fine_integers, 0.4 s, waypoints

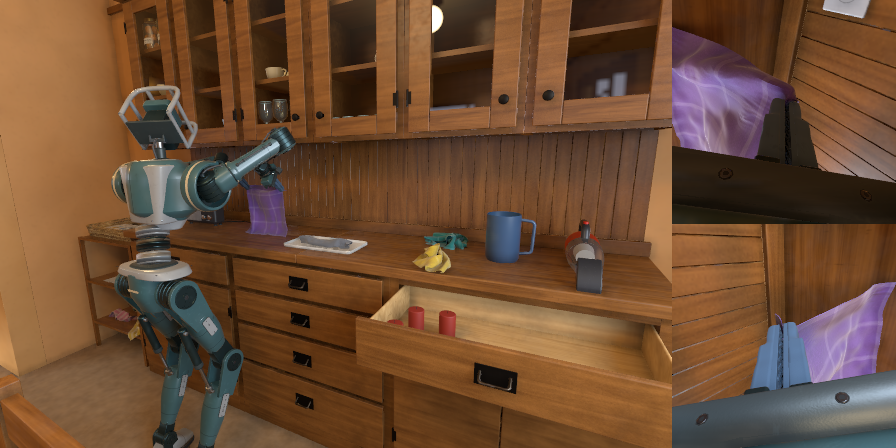R 555 -139 425, 73 -6 -68, -68 -21 -70, 2. L 575 99 425, 73 -6 -68, 68 -5 73, 2. Base. Camera -851 -1266 599, 85 50 -20, 50 -87 -3
55498,-13942,42503,-19457,16100,-8946,203,57473,9922,42547,17949,16593,7194,197,0,0,0

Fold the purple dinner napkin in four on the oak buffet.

54046,-13831,40256,-19850,16463,-8343,315,56078,10023,40250,18318,17033,6751,307,6,-3,0
